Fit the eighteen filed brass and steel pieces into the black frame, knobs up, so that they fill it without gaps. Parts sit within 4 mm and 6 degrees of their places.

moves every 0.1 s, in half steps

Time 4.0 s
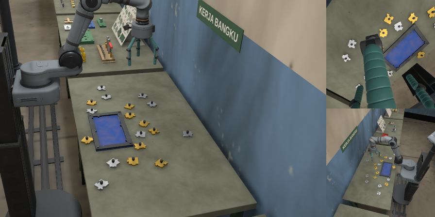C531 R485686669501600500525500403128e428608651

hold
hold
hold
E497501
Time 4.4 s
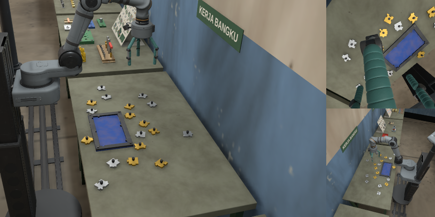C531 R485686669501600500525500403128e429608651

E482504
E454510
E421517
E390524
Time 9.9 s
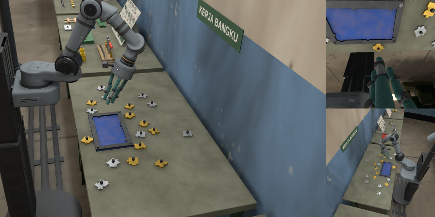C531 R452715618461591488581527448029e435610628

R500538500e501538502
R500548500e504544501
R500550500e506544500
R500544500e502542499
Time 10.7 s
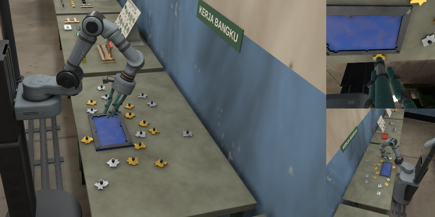C531 R452734618461591488581528448029e436628628

R500530500e494538500
R500516500e492526500
hold
hold
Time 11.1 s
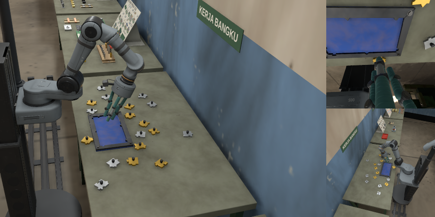C531 R452738618461591488581527448029e435634628

hold
hold
R510504493499506498500
R525508485501516498500
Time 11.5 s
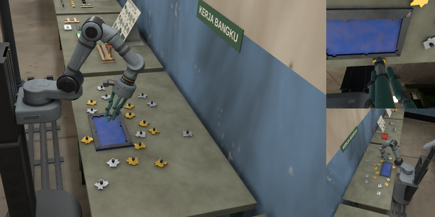C531 R454738617462592489579527445029e436634628

R549514467502532493500
R570518453501548489500
R581522443500562485500
R585524440497570484500
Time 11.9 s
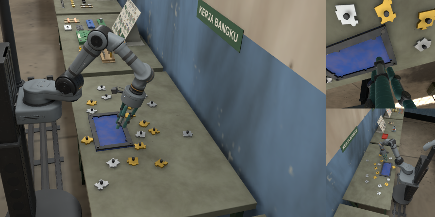C531 R467741609466594502559523423029e444639618

R585524442495574483500
R584522445493574481500
R581522443491574482500
R579522444489576482500
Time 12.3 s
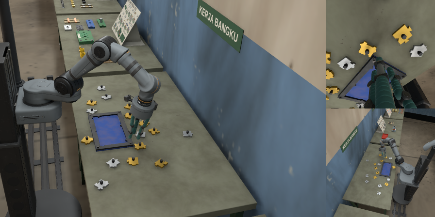C531 R487747595483598513505514401029e451646606

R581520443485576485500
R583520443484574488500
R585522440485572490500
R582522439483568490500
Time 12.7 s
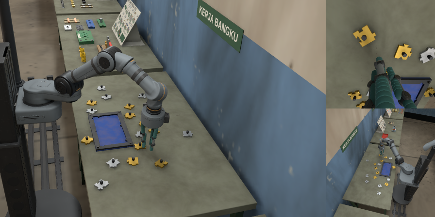C531 R504752582495600508453505412029e457655600

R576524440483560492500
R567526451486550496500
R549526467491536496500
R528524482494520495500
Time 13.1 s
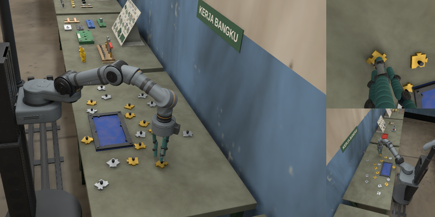C531 R516757573499600501427500432029e464668596

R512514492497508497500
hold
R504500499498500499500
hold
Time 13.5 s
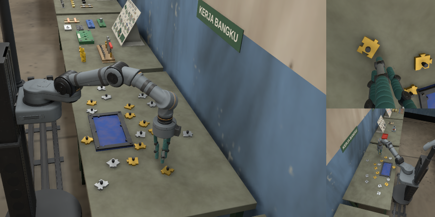C531 R517758573500600500425500433029e465670596

hold
hold
hold
R488494503502504499500
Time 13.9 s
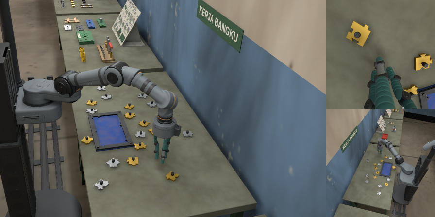C531 R517758573500600500425500434029e465670596

R471488508506508500500
R446476514514516498500
R426466517520524498500
R416462520522526498500
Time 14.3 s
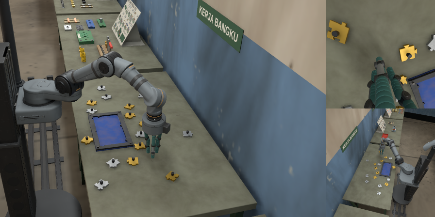C531 R505752576502599510417508445029e457659596

R419464521522526498500
R439472518516520497500
R461482509508510500500
R483494505505504503500
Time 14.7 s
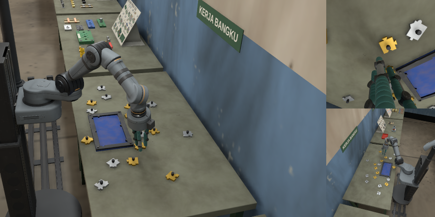C531 R493747579507598519411515456029e446648596

R496500501
hold
hold
R510502493500504500500
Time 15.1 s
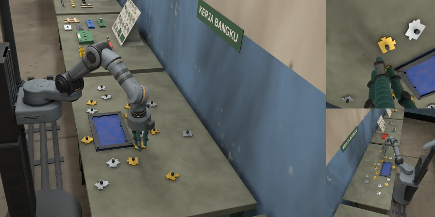C531 R493747579506598520411514457029e446649595

R523504485499510498500
R544510471497526497500
R563512457494542493500
R577516449491556492500
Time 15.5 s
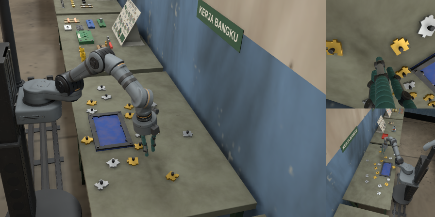C531 R504749571513598515403516479029e450653593

R583518443490564493500
R585518442488566493500
R579516444486564494500
R572518448486556494500
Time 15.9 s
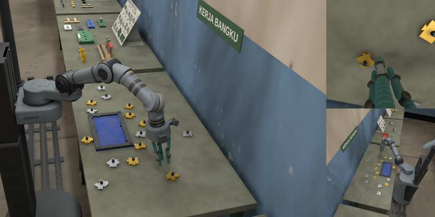C531 R521753559519598499405519524029e458664591

R564520454488546495500
R545520468493530496500
R526518482495518497500
R510510493
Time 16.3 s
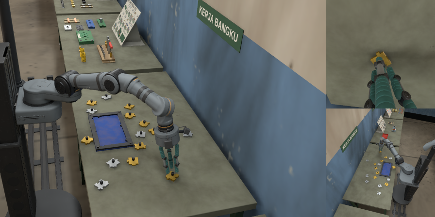C531 R529757554520598491412522542029e464675589

hold
R502500499
hold
R500502500499500498495
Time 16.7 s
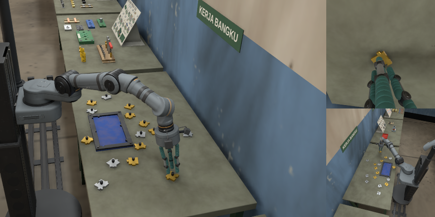C531 R529758554520597491412523542029e464675590

R502508501
R504512501498500499500
R504518499
R500522500500500500496
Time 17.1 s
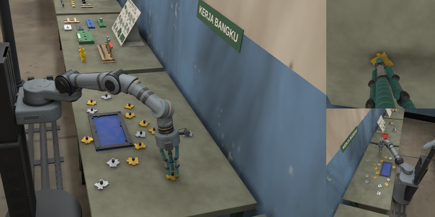C531 R530760554521597490412524542024e464676591

R500516500
R500508500
hold
hold
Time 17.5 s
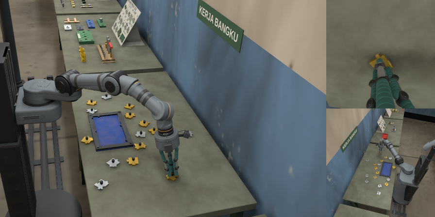C531 R530762554521597490412524542020e464677590

R500500500
R500502500500500500480
hold
hold
hold
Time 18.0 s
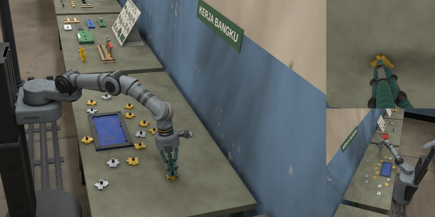C531 R530763554521597490412524542014e464677590

hold
hold
R491500505501500504500
R473498514505500509500
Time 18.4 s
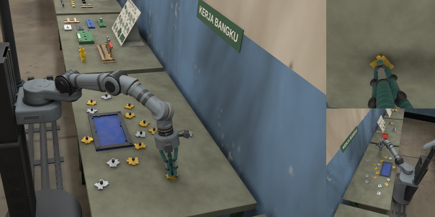C531 R529762554520597490412523542013e464677590

R455500523509500516500
R445500526511500522500
R445500524511500522500
R448498523510500520500
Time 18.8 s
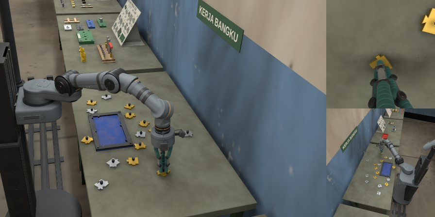C531 R518763559507600497410507543012e464674590

R463496517506500515500
R484498509
hold
hold
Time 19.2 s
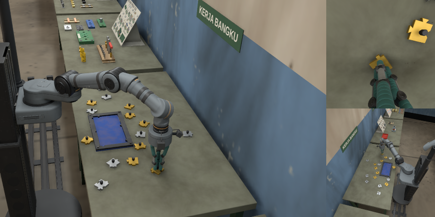C531 R514762562500600500410500543012e464674590

R499498498
R499492498
R500480500
R493462504500498500500
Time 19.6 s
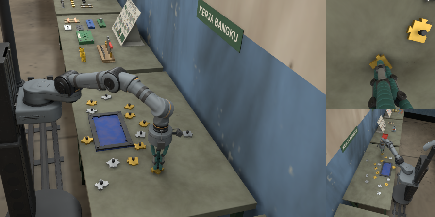C531 R514761561500600499410500543012e463673590

R482448511501492502500
R464450525501486502500
R439470541502480499500
R418486555502472499500
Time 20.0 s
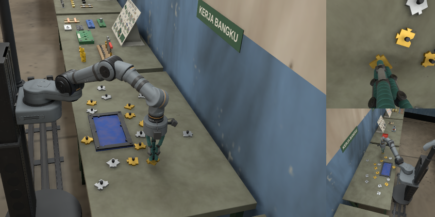C531 R506752566501600500406501534012e457660596

R404494563501464502500
R399498567499460504500
R397500567501458504500
R395500568501456504500
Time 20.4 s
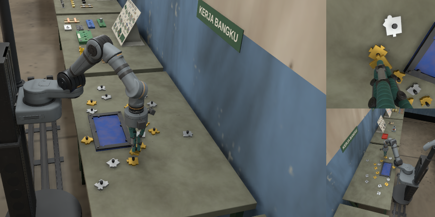C531 R485751580502600499400502505012e443644608

R394498566501456504500
R396498565501458504500
R400500564501460504500
R409502560501466504500
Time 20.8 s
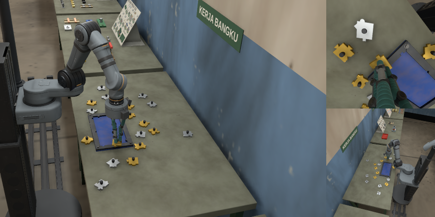C531 R463751594502600499403501474012e429634619

R421504552501472504500
R439508541503480503500
R462512526503488503500e490500517
R481510512501492504500
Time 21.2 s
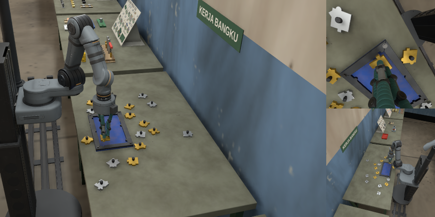C531 R449753603501600500409501459012e422631626

R493506504
hold
hold
hold
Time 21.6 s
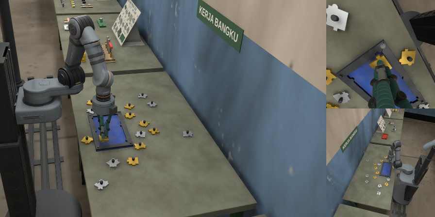C531 R448754603499600500409500458012e423632626

R501510502
R501524504e515516496
R501526504e515516496
R501520502499500498500e509512495
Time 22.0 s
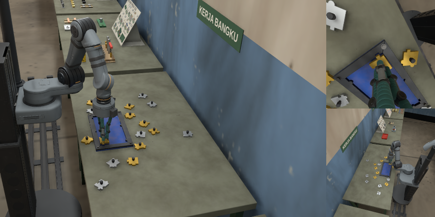C531 R448758604499600500409500458012e425634625

R498516501e505508496
R498516501e507510496
R500510500
hold
